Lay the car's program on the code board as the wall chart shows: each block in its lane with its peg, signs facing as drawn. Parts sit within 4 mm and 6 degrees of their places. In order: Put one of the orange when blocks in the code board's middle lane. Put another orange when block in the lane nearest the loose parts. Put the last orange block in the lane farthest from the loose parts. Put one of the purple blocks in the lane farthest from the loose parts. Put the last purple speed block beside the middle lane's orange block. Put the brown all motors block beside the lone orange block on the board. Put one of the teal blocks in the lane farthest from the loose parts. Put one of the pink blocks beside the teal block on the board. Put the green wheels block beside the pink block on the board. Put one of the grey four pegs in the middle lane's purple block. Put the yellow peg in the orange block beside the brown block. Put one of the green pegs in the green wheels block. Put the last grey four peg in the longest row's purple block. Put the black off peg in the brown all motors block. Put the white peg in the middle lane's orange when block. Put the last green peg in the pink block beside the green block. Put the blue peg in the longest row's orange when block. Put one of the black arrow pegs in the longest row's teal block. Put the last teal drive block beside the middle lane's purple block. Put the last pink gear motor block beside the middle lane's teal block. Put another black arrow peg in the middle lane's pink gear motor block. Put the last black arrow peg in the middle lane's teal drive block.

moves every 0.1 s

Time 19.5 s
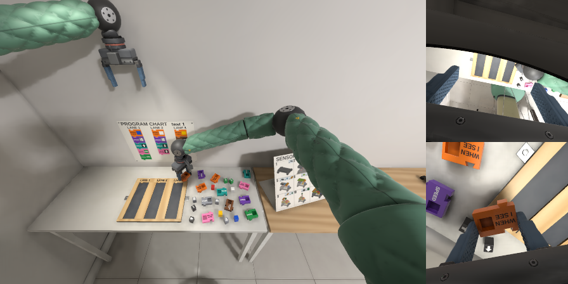C539 R455676380497600496435496424057e575570363 L415551399500600500600500501110e337515301

R435500487500549502500e442517500
R438502488500547502500
R445505490500542501500
R456509491500535501500
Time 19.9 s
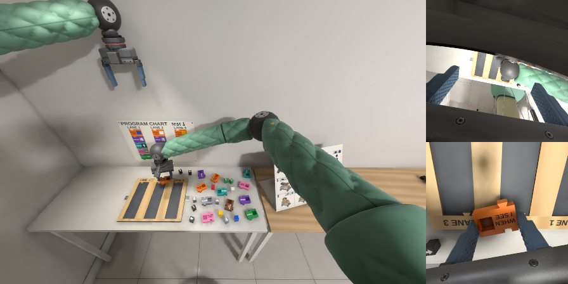C539 R430678375494600499402494481057e553576362 L415550399500600500600500501110e338515302

R469511493500525501500
R483509496500515501500
R494503498
R500500499
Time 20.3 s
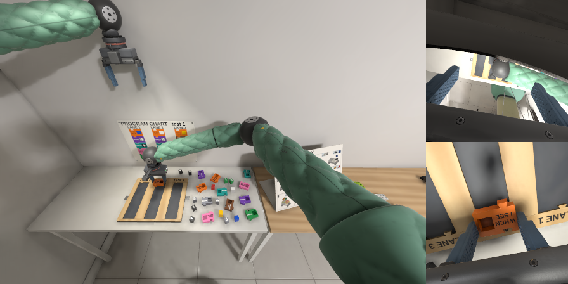C539 R423681374493600500400493500057e544580360 L416550399500600500600500501110e338515302

hold
R501498499501500500500
hold
hold
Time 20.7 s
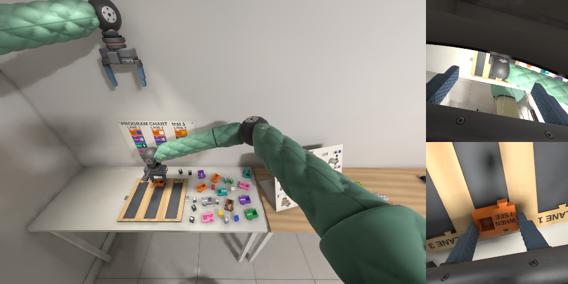C539 R423681374493600501400493499057e544580360 L416550399500600500600500501110e338515302

R501506499
R501512499
R502511499
R502505500500500500500
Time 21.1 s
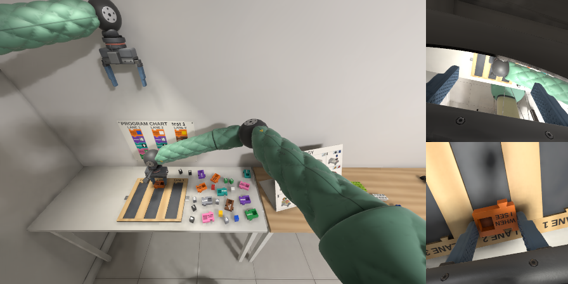C539 R423686374493600500400493500057e544583360 L416550399500600500600500501110e338515302

R502502501
R502500501500500499500
R502500500500500497500
R501501499500500496500
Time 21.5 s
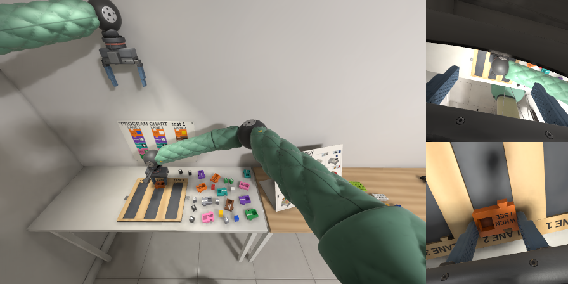C539 R423687374496600500400496500057e542583360 L416550399500600500600500501110e338515302

R500501499500500496500
R500500499500500497500
hold
R501499499
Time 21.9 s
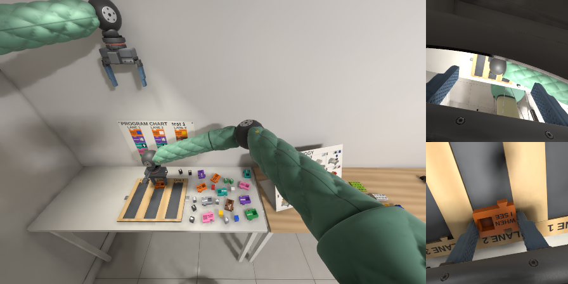C539 R423687374500600500400500500057e540583359 L416550399500600500600500501110e338515302

R501499499501500500500
hold
hold
R501499499500500500513
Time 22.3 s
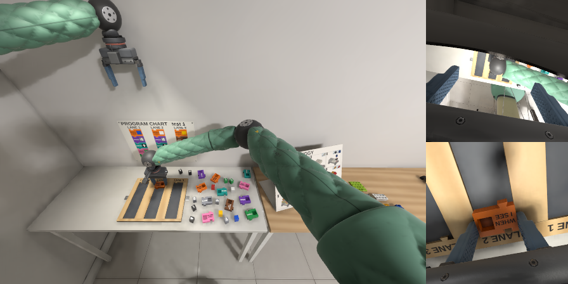C539 R423687374500600500400500500057e539583359 L416550399500600500600500501110e338515302

hold
hold
hold
R501497499
R501492499
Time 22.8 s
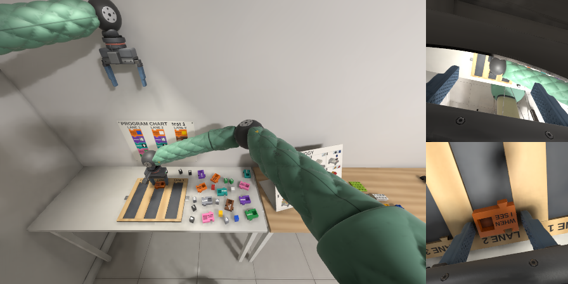C539 R423687374500600500400500500070e539583359 L416550399500600500600500501110e338515302

R501487499
R503482499
R508479499500499500500
R518482498500496500500
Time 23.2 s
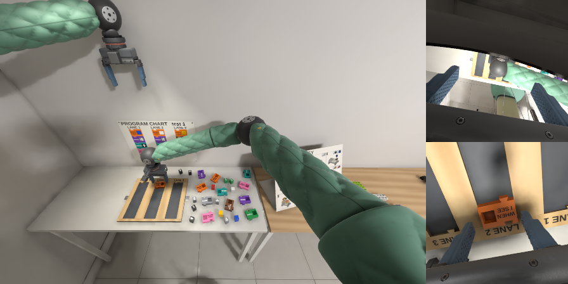C539 R424681374500600500400500499070e542579360 L416550399500600500600500501110e338515302

R531486497500493500500
R545491496500491500500
R556495496500489500500e546493504
R562497496500487500500e549490503
